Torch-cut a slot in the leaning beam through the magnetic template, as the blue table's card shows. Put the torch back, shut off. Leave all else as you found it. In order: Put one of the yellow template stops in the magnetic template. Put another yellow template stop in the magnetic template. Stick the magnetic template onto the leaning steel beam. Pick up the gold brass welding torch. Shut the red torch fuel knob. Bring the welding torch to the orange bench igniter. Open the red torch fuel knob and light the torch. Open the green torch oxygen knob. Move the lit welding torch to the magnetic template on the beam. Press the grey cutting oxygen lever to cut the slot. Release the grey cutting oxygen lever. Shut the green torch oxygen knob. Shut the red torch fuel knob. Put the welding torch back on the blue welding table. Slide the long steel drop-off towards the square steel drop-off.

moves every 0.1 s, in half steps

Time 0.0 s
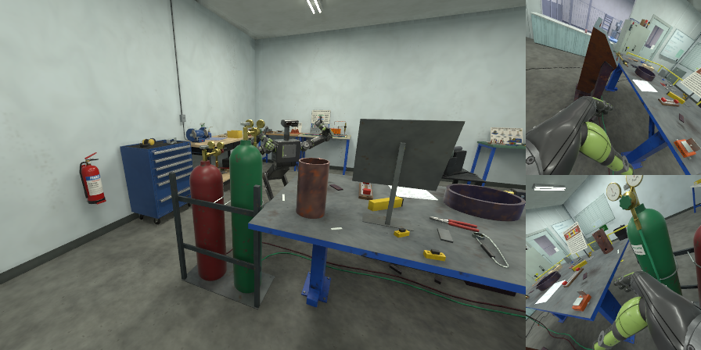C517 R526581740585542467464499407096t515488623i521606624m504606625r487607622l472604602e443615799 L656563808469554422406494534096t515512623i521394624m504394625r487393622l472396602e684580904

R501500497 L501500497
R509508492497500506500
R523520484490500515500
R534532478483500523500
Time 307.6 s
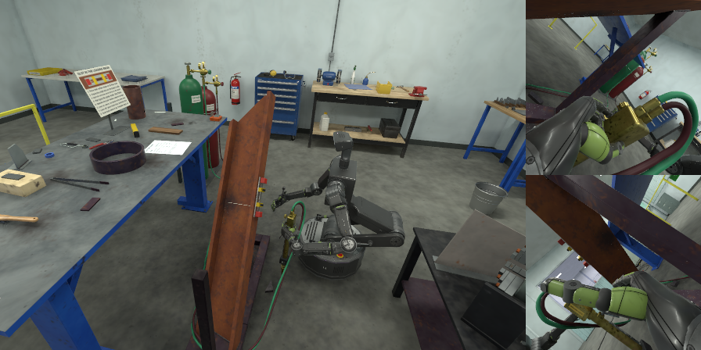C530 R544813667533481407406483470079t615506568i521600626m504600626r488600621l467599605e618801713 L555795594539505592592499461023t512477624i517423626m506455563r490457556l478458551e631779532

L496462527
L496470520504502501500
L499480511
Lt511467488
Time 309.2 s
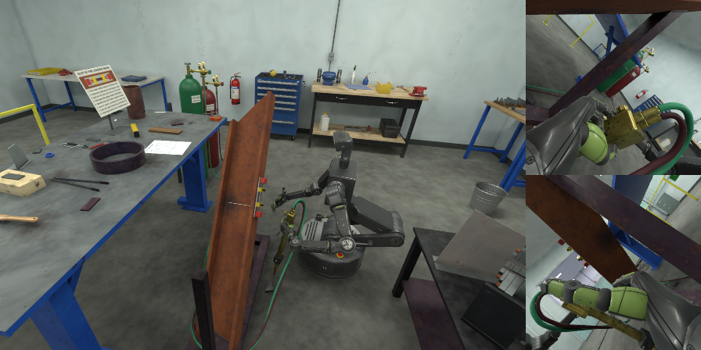C530 R544813667533481407406483470079t615506568i521600626m504600626r488600621l467599605e618801713 L554791597541503591591499459022t504476623i517423626m506455563r490457556l478458551e629778532

hold
hold
hold
hold
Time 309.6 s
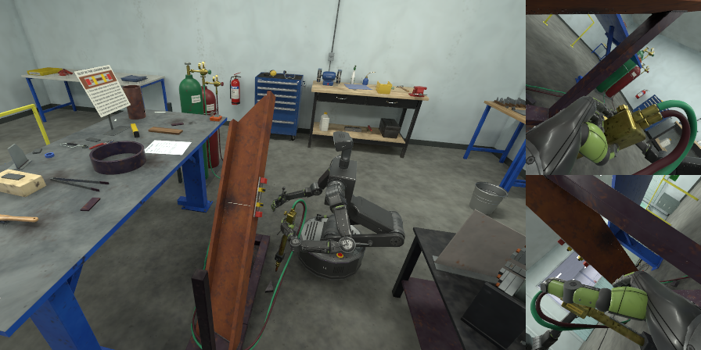C530 R544813667533481407406483470079t615506568i521600626m504600626r488600621l467599605e618801713 L554791597541503591591499459022t504476623i517423626m506455563r490457556l478458551e629778532

hold
hold
hold
hold
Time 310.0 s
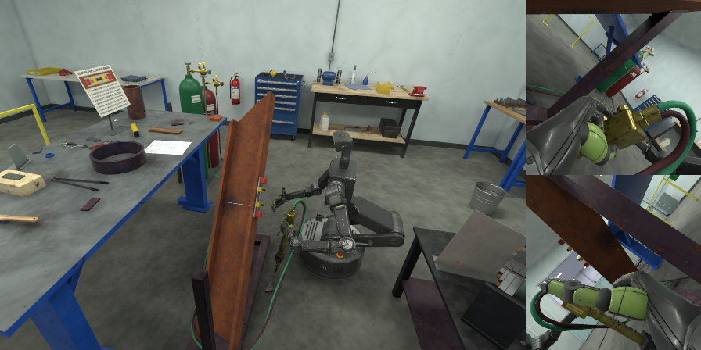C530 R544813667533481407406483470079t615506568i521600626m504600626r488600621l467599605e618801713 L554791597541503591591499459022t504476623i517423626m506455563r490457556l478458551e629778532

hold
hold
hold
hold
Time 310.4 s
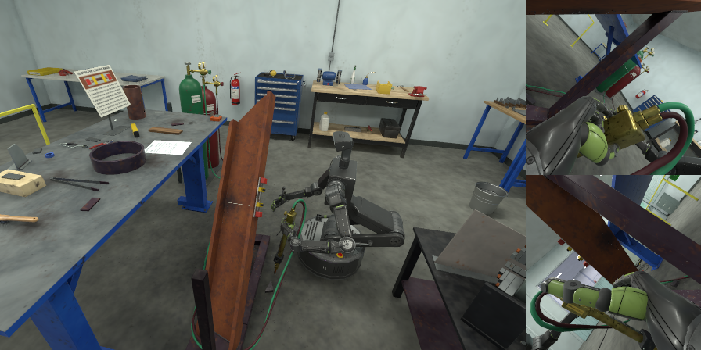C530 R544813667533481407406483470079t615506568i521600626m504600626r488600621l467599605e618801713 L554791597541503591591499459022t504476623i517423626m506455563r490457556l478458551e629778532

hold
L499490504 B500500501
L498490507 B500500503
L497490509503502501500 B500501505
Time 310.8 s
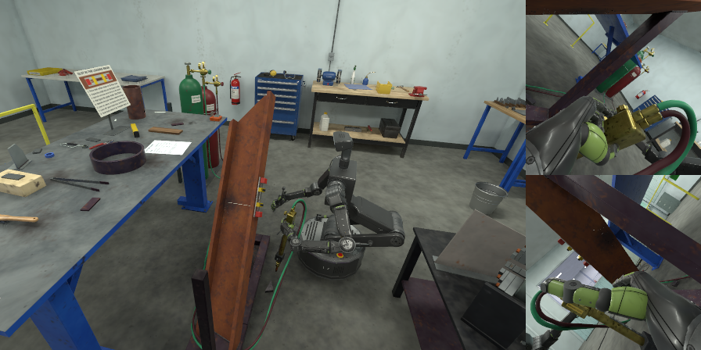C530 R544813666533481408406483470079t615506568i521600626m504600626r488600621l467599605e618801713 L554791598541503591591499459022t504476623i517423626m506455563r490457556l478458551e629779532

L497490511 B500501506
L496492514501504502500 B501501508
L495492518501504502500 B501501511
L494490521503504501500 B500502513
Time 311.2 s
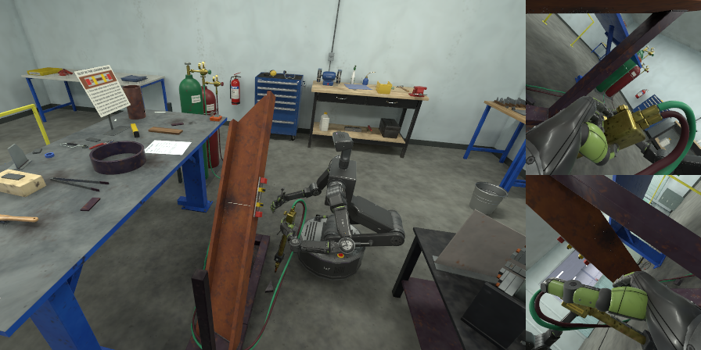C530 R543813663536481409407483467079t615506568i521600626m504600626r488600621l467599605e616801712 L554791598541503591591499459022t504476623i517423626m506455563r490457556l478458551e629779531

L495490523503504503500 B500502514
L493490525501506504500 B501502515
L492492528501506502500 B501502517
L491490530503506501500 B501502518
